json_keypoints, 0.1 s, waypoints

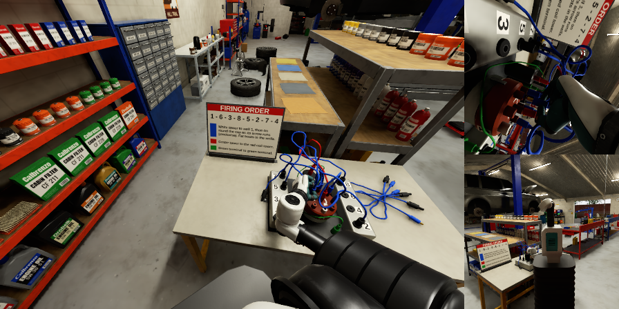R 230 -528 178, -33 -86 -38, 93 -36 1, 3, tips 17 34 107, 18 58 109, 7 45 63, -10 43 56, -22 42 51. Base. Head -30 42. Camera 62 -46 725, 64 -37 -67, -50 -87 0
{"arm": {"points": [270.0, -424.8, 223.9, 219.5, -524.1, 177.9, 240.8, -532.4, 178.1], "thumb": [16.7, 33.7, 106.7], "index": [18.1, 58.5, 108.8], "middle": [6.5, 44.6, 62.9], "ring": [-10.0, 42.8, 56.0], "little": [-22.0, 42.2, 50.8]}, "base": [0.0, 0.0, 0.000], "head": [-0.523, 0.735]}

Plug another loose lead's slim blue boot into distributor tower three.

{"arm": {"points": [269.5, -426.0, 222.2, 220.4, -525.0, 174.4, 239.0, -532.3, 174.5], "thumb": [20.8, 58.5, 90.5], "index": [24.1, 34.7, 90.7], "ring": [-10.1, 42.6, 55.9], "little": [-21.5, 41.8, 51.1]}, "base": [-0.2, -0.1, 0.000], "head": [-0.519, 0.736]}
